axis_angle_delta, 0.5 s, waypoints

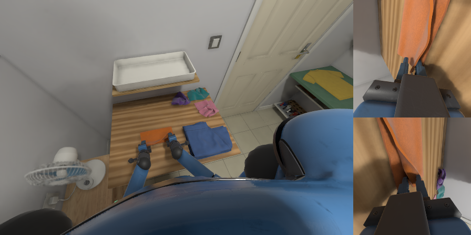R 466 -67 791, 78 4 -62, 62 4 79, 22. L 455 131 790, 79 5 -62, -61 -4 -79, 22. Base. Camera 98 -18 1609, 53 -14 -84, -26 -97 0

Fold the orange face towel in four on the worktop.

right position: -1.1 0.0 0.7
left position: -1.1 -0.1 0.8; gripper: 2.5
base: 0.0 0.0 0.0
